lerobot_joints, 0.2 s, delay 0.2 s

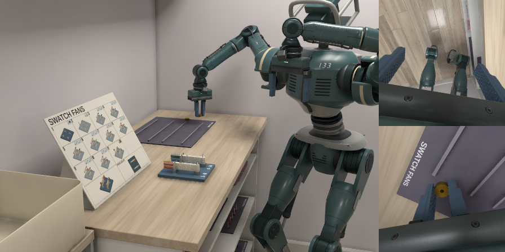R joints 56 135 -92 114 102 -57 -97, 96 -592 858, 0 -1 -100, 95 -32 0, 21. L joints 124 29 -101 88 -61 98 -122, 459 122 1106, 0 0 -100, 0 -100 0, 110. Torso joints 338. Base. Camera 1706 893 1399, -69 -67 -26, -70 72 0
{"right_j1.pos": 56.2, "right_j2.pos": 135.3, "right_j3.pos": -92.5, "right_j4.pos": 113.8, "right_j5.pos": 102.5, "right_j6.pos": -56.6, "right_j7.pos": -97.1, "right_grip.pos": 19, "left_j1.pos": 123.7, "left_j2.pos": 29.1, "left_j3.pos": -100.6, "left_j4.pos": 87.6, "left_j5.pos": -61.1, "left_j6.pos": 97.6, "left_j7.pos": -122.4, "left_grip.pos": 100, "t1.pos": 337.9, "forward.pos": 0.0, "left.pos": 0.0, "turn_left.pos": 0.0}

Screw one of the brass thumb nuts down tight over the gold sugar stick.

{"right_j1.pos": 53.4, "right_j2.pos": 129.2, "right_j3.pos": -82.2, "right_j4.pos": 123.6, "right_j5.pos": 98.2, "right_j6.pos": -60.2, "right_j7.pos": -95.3, "right_grip.pos": 0, "left_j1.pos": 123.7, "left_j2.pos": 29.2, "left_j3.pos": -100.6, "left_j4.pos": 87.6, "left_j5.pos": -61.1, "left_j6.pos": 97.6, "left_j7.pos": -122.4, "left_grip.pos": 100, "t1.pos": 337.9, "forward.pos": 0.0, "left.pos": 0.2, "turn_left.pos": 0.0}
